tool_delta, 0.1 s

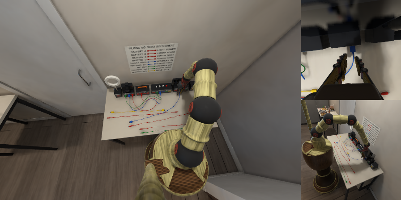R 337 977 636, 0 100 3, 100 -1 3, 28. Base. Head -6 61. Camera 1052, 0 88 48, 100 0 0

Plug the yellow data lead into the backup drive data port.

R474472488499500524500
